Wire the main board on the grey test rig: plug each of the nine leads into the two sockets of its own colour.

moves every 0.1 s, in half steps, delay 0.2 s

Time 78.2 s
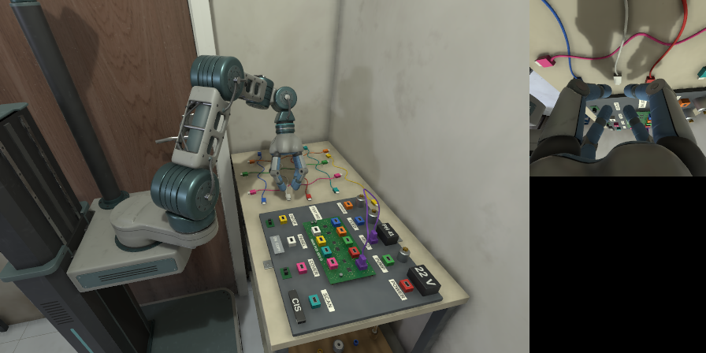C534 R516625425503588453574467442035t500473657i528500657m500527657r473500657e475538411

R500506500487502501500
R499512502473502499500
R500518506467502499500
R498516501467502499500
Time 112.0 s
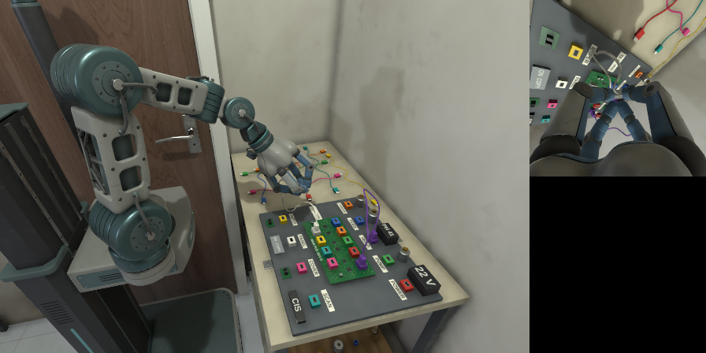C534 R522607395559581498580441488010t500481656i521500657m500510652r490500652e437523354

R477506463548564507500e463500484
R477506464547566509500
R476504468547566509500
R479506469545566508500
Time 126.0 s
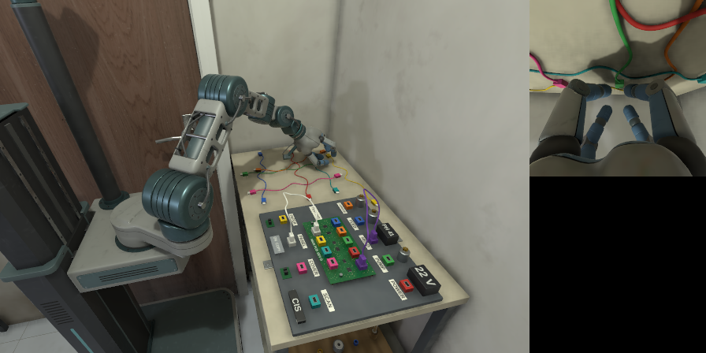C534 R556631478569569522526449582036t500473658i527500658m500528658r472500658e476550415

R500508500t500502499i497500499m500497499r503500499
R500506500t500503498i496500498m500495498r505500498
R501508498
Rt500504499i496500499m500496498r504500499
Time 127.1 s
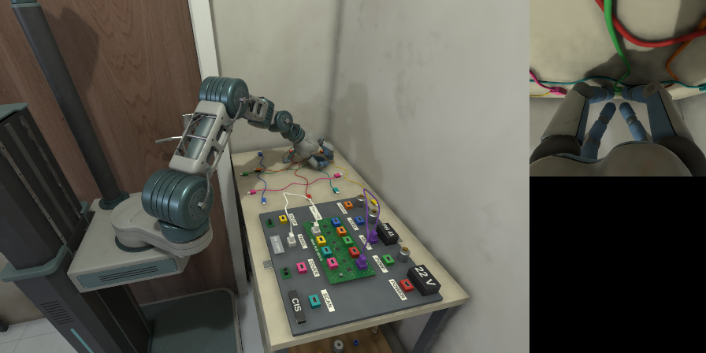C534 R556633478569569522526449582019t500480657i521500657m500517655r482500656e476551415

R501498498
R500494500
R500490500
R500486500
R500482500
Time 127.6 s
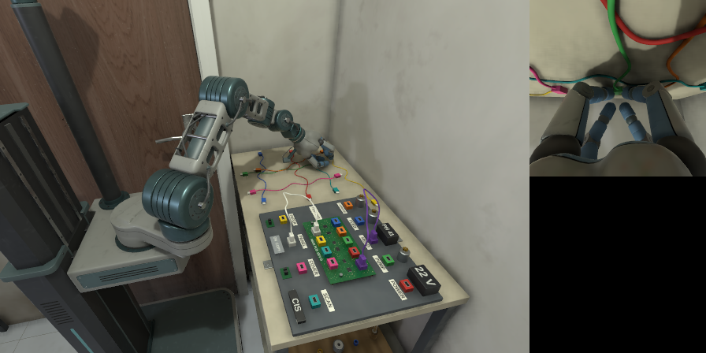C534 R556632477569569521526449582018t500480657i522500657m500517655r482500656e476550415

R500480500
R500482500
R500488500
hold
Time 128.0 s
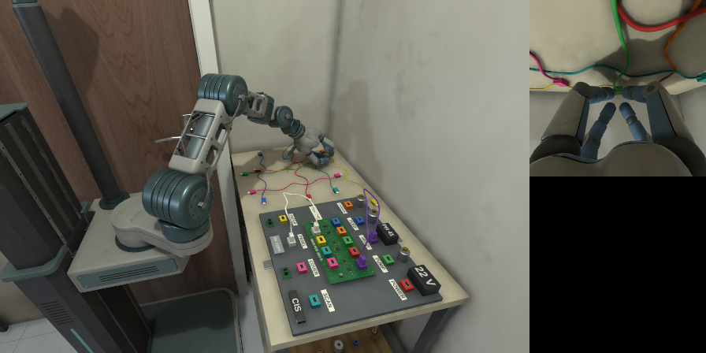C534 R556628477569569521526449582018t500480657i522500657m500517655r482500656e476548414

hold
hold
R494486478496502499500e488496484
R488470453492502498500
R482458429490504497500
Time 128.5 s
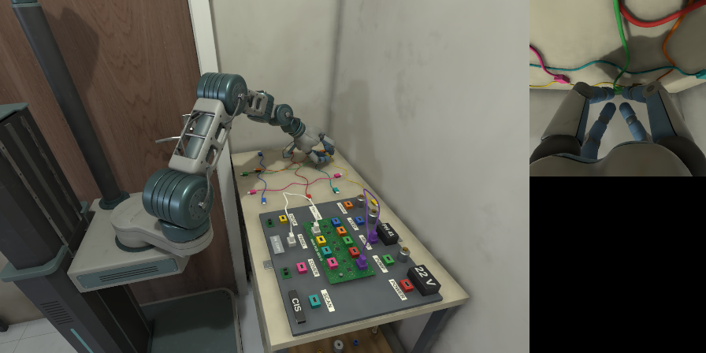C534 R556627476569570520526450583018t500480657i522500657m500517655r482500656e475548413

R480460416487504496500
R477470404485504496500
R475482396482506497500
R475494394482506497500
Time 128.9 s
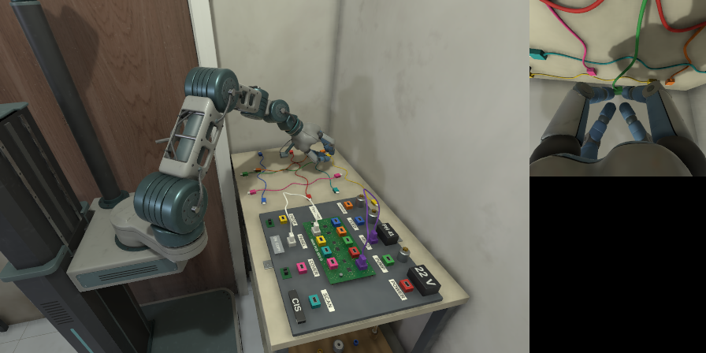C534 R552619459571569513526456586018t500480657i522500657m500517655r482500656e469540402

R474502397482506497500
R475510396483506495500
R476518400483506495500
R477528411484506498500e482500476
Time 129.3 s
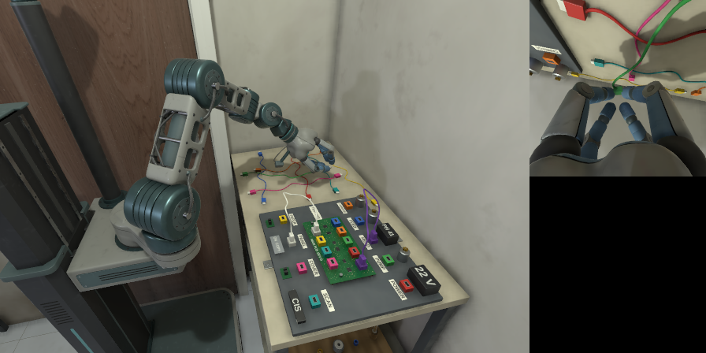C534 R547619436574567502529466590018t500480657i522500657m500517655r482500656e463535392

R481530426486504498500e486506484
R485530442490504497500t500502499i495501498
R489526456492504498500
R494526476
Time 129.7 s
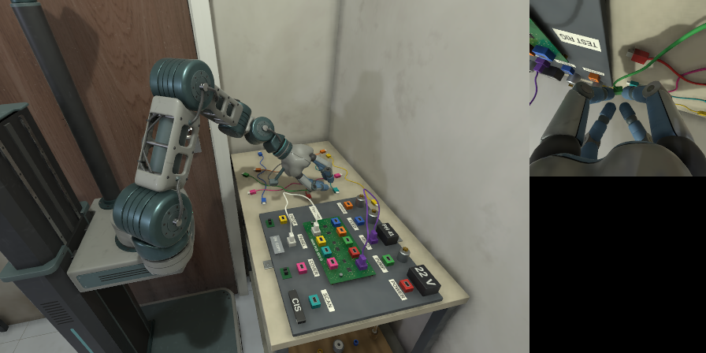C534 R544624421575565494530474592018t500480657i522500657m500517655r482500656e460535388

R498526491
R500522500
R500514500
R500508500
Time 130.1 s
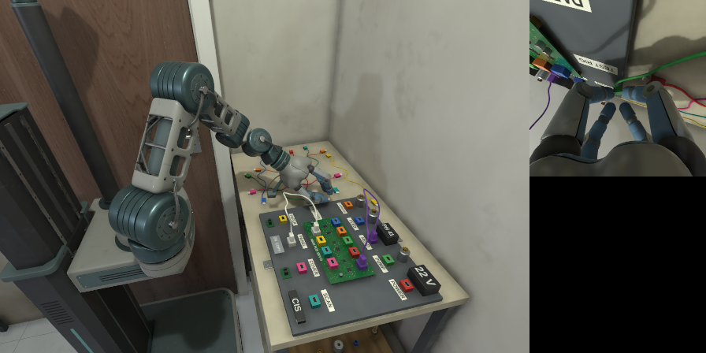C534 R543629416576565491531476592018t500480657i522500657m500517655r482500656e461537390

hold
hold
hold
R499510502t500501499i498500499
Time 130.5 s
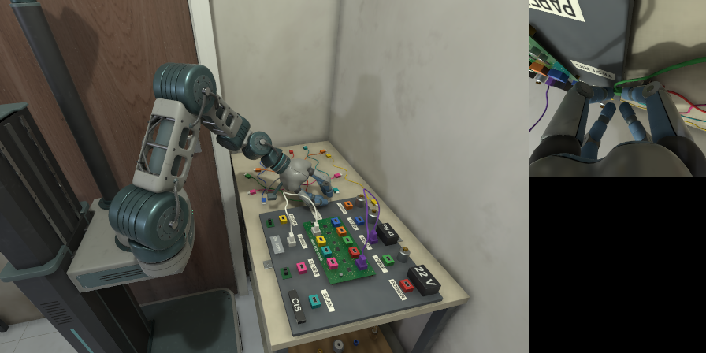C534 R543630416576564491532476592019t500479657i520500657m500517655r482500656e461537391

R499516504t500501500i501500500
R498520506t500500499m500501500r499500500
R499522504t500501500m500504502r498500502
R499520504t500505498i499500500m500499500r502500499
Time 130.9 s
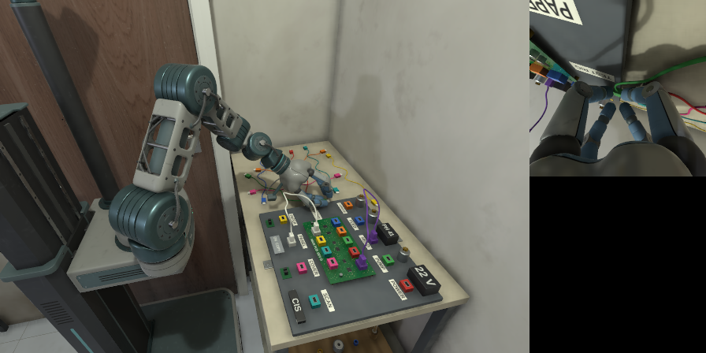C534 R543631416576564491532476592021t500477658i518500655m500517655r482500656e462538391

R499516504i499500500m500497499r504500499
R499508504r504500498
R499500504
R499490502
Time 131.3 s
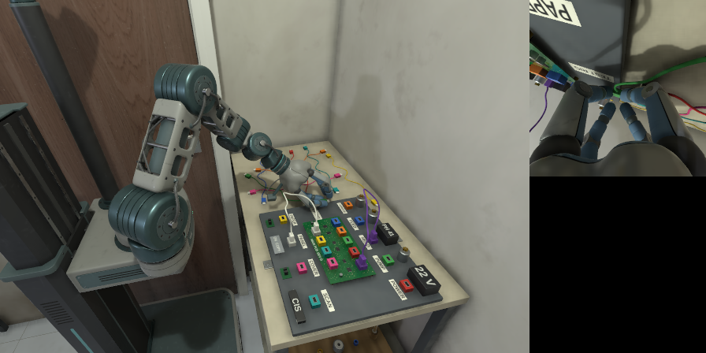C534 R543631417576565491532476592020t500477658i517500655m500516655r484500655e462538391

R499482502
R500478500m500501500r499500500
R500478500t500503499i497500499m500502501
R502486501r499500501
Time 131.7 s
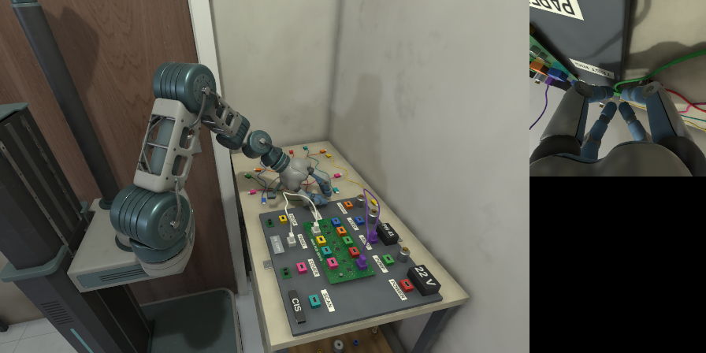C534 R542628417576565491532476592018t500478657i520500657m500515655r485500655e461536390

hold
R501500498
hold
hold
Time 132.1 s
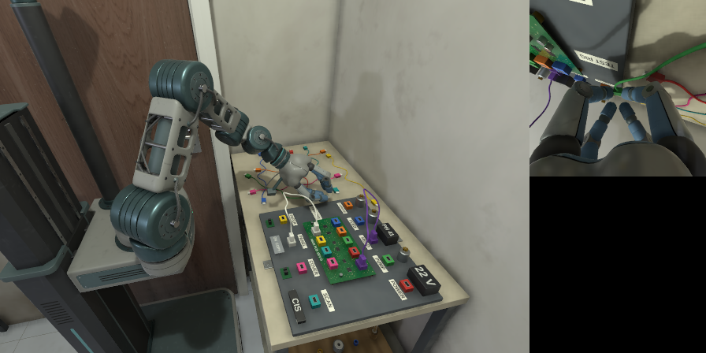C534 R543627417576565491532476592020t500478657i521500657m500517656r484500656e460535389

hold
Rt500504498i493501496m500497498r503500498
R499500502t500505498i491501496m500496498r504500498
Rt500506498i491501496m500495498r504500498
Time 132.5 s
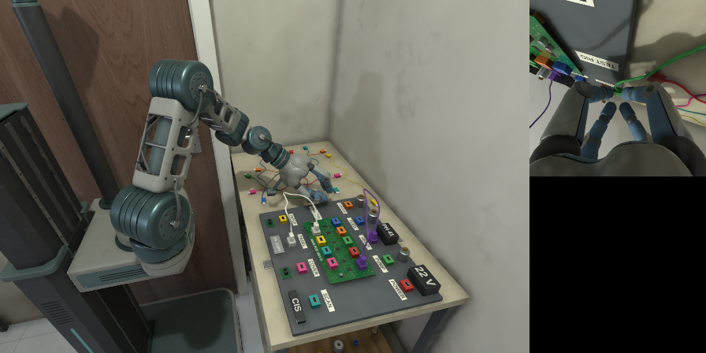C534 R543627417576565491532476592020t500478657i520500657m500517655r484500656e460535389

Ri492501497
Ri492501497
Ri492501497
Ri491501496
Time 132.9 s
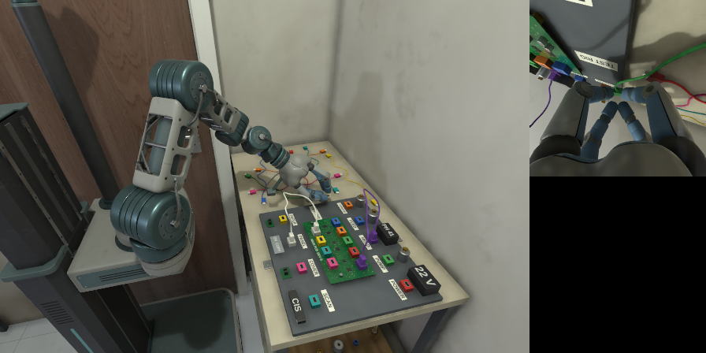C534 R542627417576565491532476592015t500478657i520500657m500513654r487500654e460535389

Ri491502496
R500502500i491502496
R501504498i491502496
R501512498i492502496
R501518498i492502496
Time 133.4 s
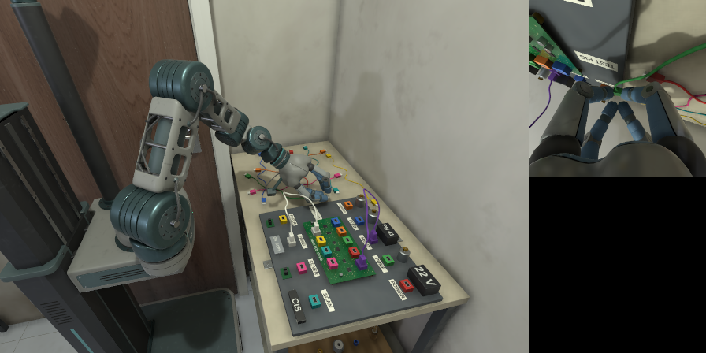C534 R543627417576565491532476592015t500478658i520500657m500513654r487500654e460536389

R500520500i492502496
R499514502i492502496
R500508500i492502496
Ri492502496
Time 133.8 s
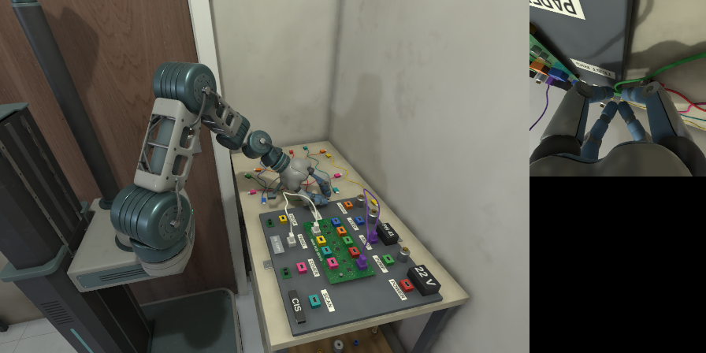C534 R543631417576565491532476592015t500478658i520500656m500512654r487500654e461537391

Ri492502496
R500500500i492502497
Ri492502497
Rt500503499i496501498
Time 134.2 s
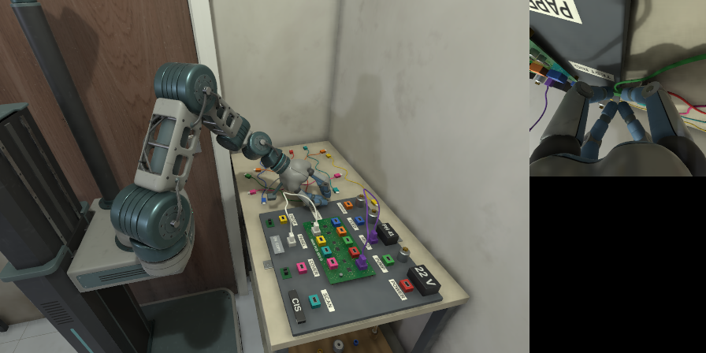C534 R543631417576565491532476592015t500478658i519500656m500512654r487500654e462537391

Rt500499500i500500499
R499504502i501500500m500501500r499500500
R499510504
R499516504
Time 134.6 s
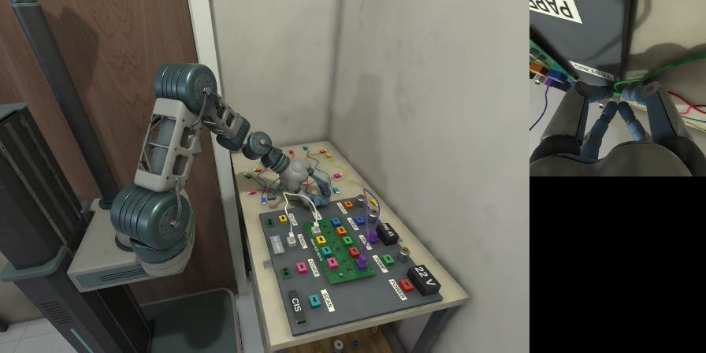C534 R543631417576565491532476592017t500476658i519500656m500513654r487500654e462537391

R501520504
R501522502t500504498i502500501m500504502r496500502
R501518502t500506498i499500500m500501501r500500501
R501512502
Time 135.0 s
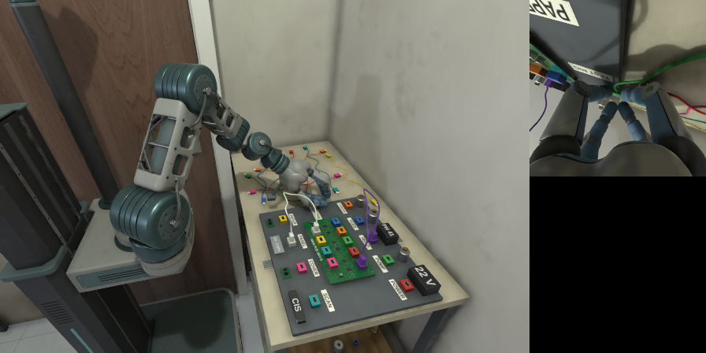C534 R542631417576565491532475592018t500476658i517500655m500514654r486500654e462538392

R501504502i499500500
R501496502
R501486502
R499480502
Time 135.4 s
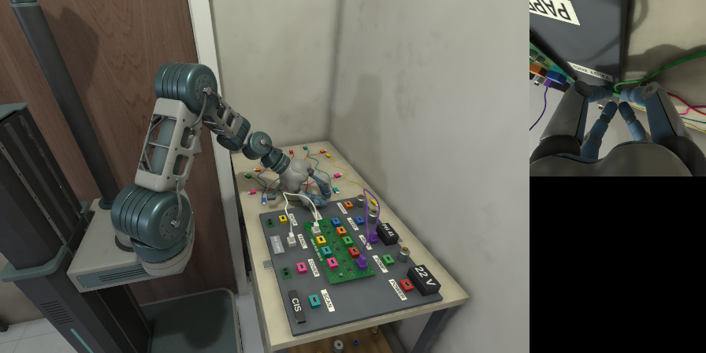C534 R542631417575565491532476592018t500477658i519500656m500515655r486500655e462537391

R500476500t500502499i497500499m500502501r498500501
R500482500
R501492498
R501498498i495501498r499500500
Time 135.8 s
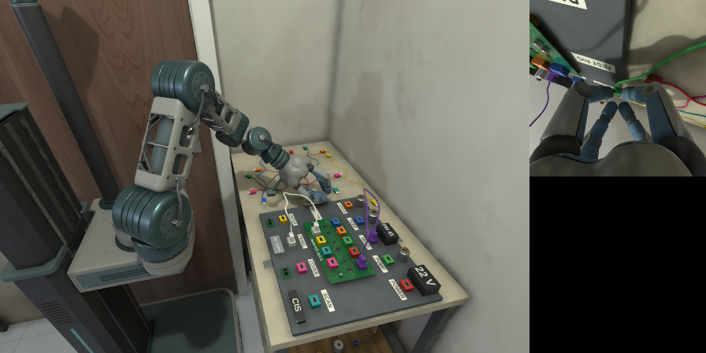C534 R542627417576565491531476592019t500478657i521500657m500515655r485500656e461535389

hold
hold
Rt500503499i494501497m500499499r501500499
Rt500505498i492501496m500496498r504500498
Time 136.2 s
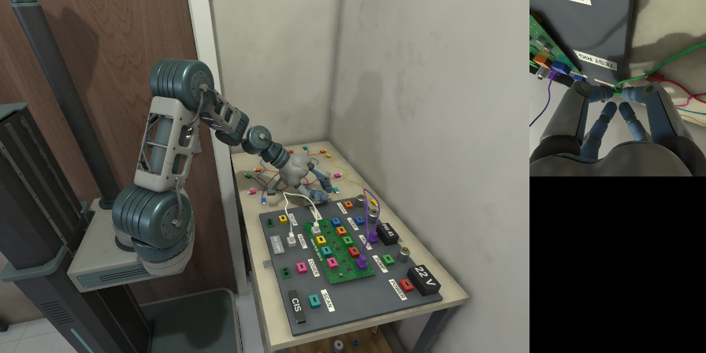C534 R543627417576565491532476592020t500477657i520500657m500516655r485500656e461535389

Ri491501496
Ri492502496m500496499r504500499
Rt500505498i492502496r502500499
Ri492502496
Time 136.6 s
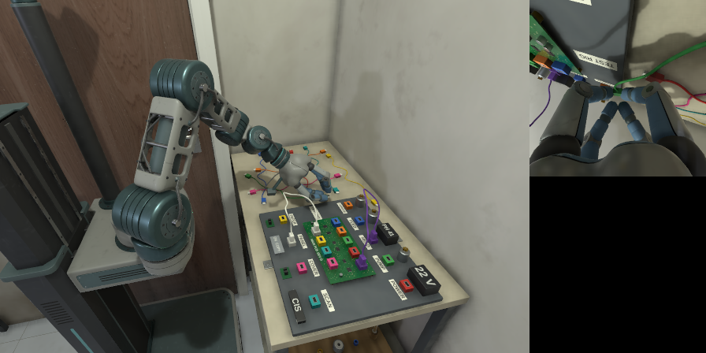C534 R543627417576565491532476592016t500478657i519500656m500513654r488500654e461535389

Ri492502496
R499500502i492502496
R490500499i492502496
R471502494i492502496
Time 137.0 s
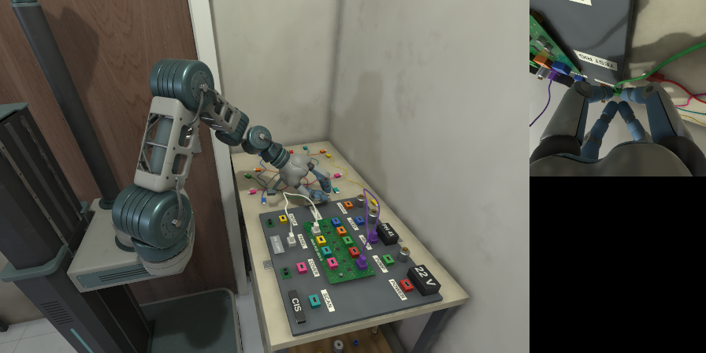C534 R542627417576565491532476592015t500478657i519500656m500512654r488500654e461535389

R460502489i493502497
R460502489i493502497e472498490
R471508492i492502496
R485516496i492502496
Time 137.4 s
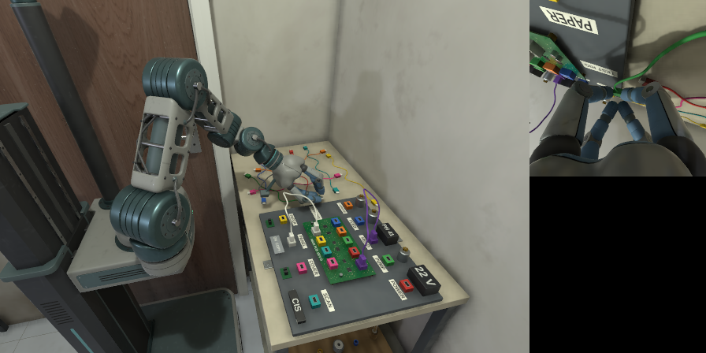C534 R536627415576565491531476592015t500478657i519500656m500512654r488500654e456534388

R498520501t500507497i494500497
R501518502
R500510500
hold
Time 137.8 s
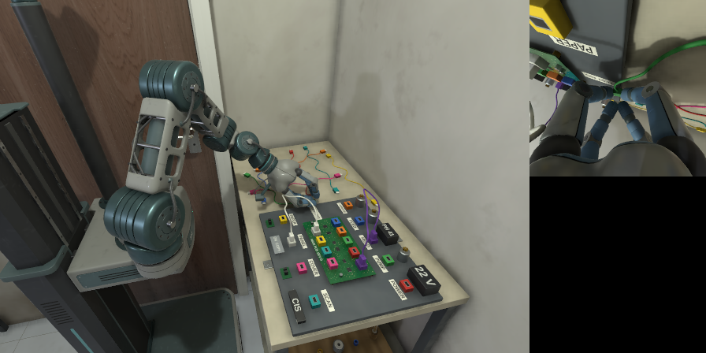C534 R534631415576565491532476592015t500478657i520500656m500512654r488500654e456536389

hold
hold
hold
Rt500505499i494500498
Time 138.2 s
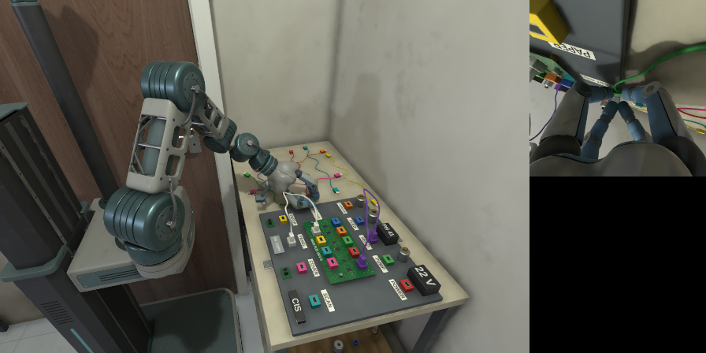C534 R534631415576565491532476592014t500479657i520500656m500512654r488500654e456536389

Rt500502499i497500499
Rt500499500i501500500m500501500r499500500
R499506502
R499512502
R499518502
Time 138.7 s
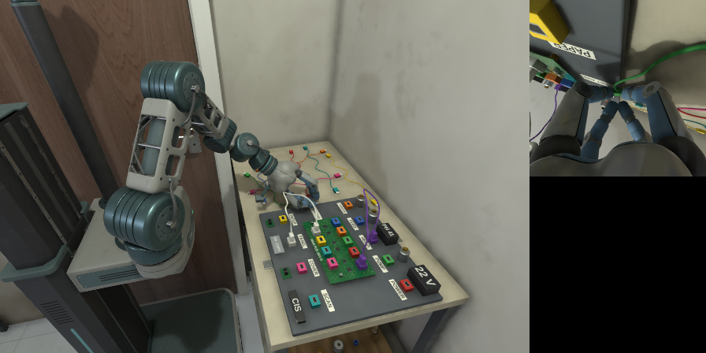C534 R534631415576565491532476592017t500477657i521500656m500513654r487500654e456536390

R499518502t500499500i501500501m500505503r494500503
Rt500501500i497500499m500502501r498500502
R499514504t500501500m500501501
R499506504r501500500
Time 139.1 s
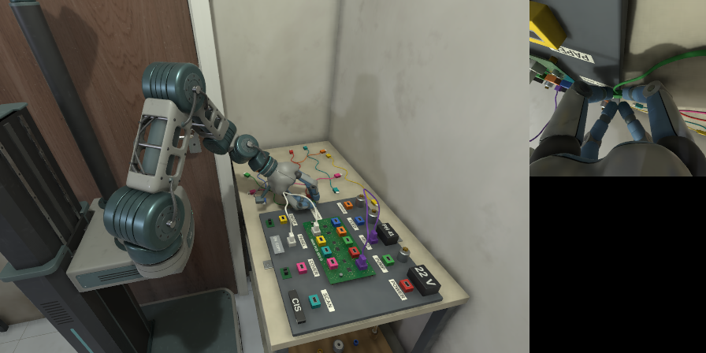C534 R534632415576564490532476592017t500479656i522500657m500515655r485500655e456537391

R501498504t500501500m500498499r502500499
R501490502i495500498m500498499
R499480502
R500476500i497500499m500501500r499500500
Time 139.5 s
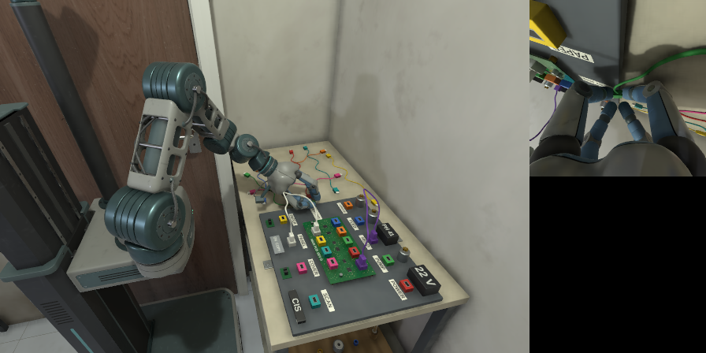C534 R534631415576565491531476592017t500478656i522500657m500514655r486500655e456536390

R500478500
R501486498
R501494498
R501498498
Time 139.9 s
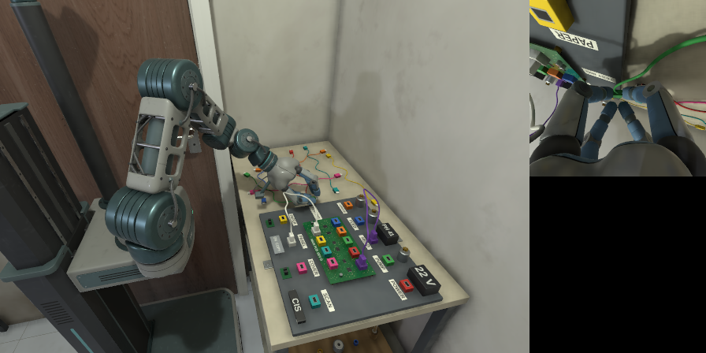C534 R534627416576565491531476592017t500478656i522500657m500515655r485500655e455534387

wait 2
Rt500503499i494500498m500497499r502500499
Rt500504498i493500496m500496498r504500498
Rm500495498
Ri493500497r503500499
hold
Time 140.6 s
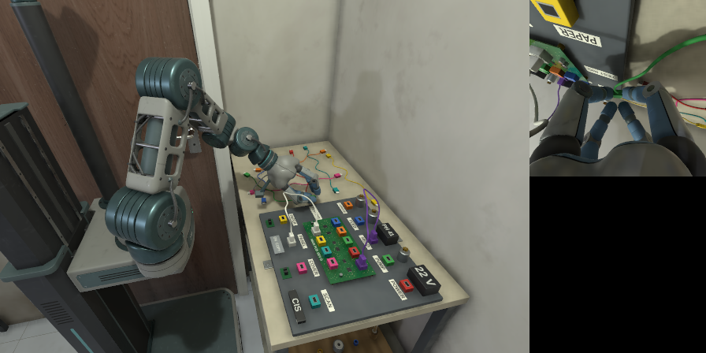C534 R534627415576565491532476592015t500479656i521500656m500513654r487500654e455534387

R499500502
hold
hold
hold
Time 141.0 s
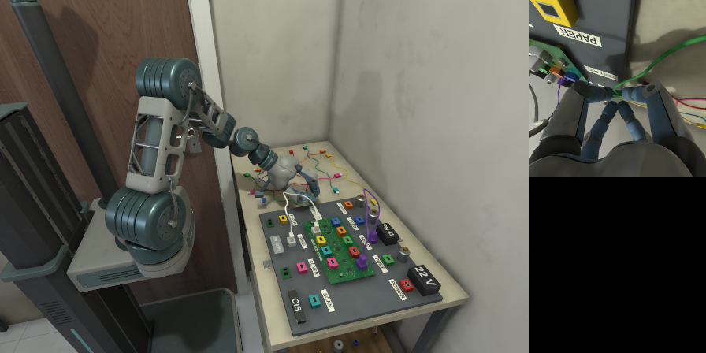C534 R534627415576565491532476592013t500479656i521500656m500511654r488500654e455534387

R502480501498496516500
R501458504493488531500
R495436509484472541500t500504499i492500497m500498499r503500499
R489426516476456543500t500506498i490500496m500496498r505500498
